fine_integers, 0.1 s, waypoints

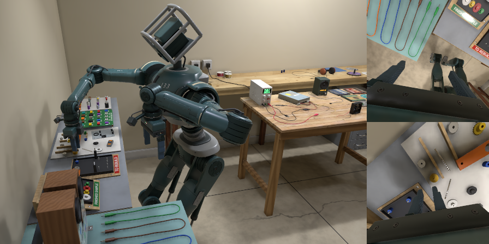R 488 -187 57, 0 1 -100, -58 -81 -1, 24. L 283 289 232, 0 0 -100, 0 -100 0, 110. Base. Camera 646 1144 755, -45 -79 -41, -87 49 0
48829,-18685,5672,-29865,9557,-25,2355,28347,28912,23210,31395,11,-78,11000,0,0,0

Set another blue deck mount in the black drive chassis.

48096,-22012,5685,-29015,11931,-15,2355,28369,28853,23251,31415,18,12,11000,-7,14,1
